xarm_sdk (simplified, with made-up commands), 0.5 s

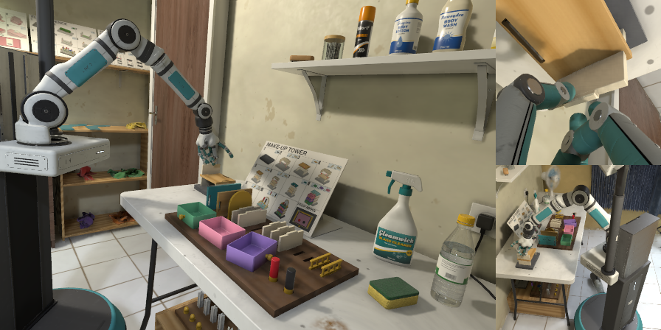R 536 440 877, 18 27 -95, -66 75 9, 20, tips 0 -19 146, -20 7 93, 11 15 147, -11 15 147, -97 -31 141. Base. Camera 730 -898 1153, -1 98 -20, 99 3 10
arm.set_servo_cartesian([536.1, 440.3, 876.5, 174.7, 18.1, -140.5])
arm.set_gripper_position(110)
arm.move_thumb(0.0, -18.5, 146.4)
arm.move_index(-19.9, 6.8, 92.9)
arm.move_middle(10.7, 14.6, 147.0)
arm.move_ring(-10.6, 14.6, 146.6)
arm.move_little(-96.7, -31.3, 140.6)
base.move(0.0, 0.0, 0.0)

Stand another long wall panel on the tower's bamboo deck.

arm.set_servo_cartesian([570.7, 372.2, 915.2, 175.5, 14.7, -139.5])
arm.set_gripper_position(109)
arm.move_thumb(0.0, -18.4, 146.4)
arm.move_index(-20.0, 6.8, 93.5)
arm.move_middle(10.8, 14.9, 146.9)
arm.move_ring(-10.7, 15.2, 146.7)
arm.move_little(-98.0, -31.7, 140.1)
base.move(0.1, -0.1, 0.0)
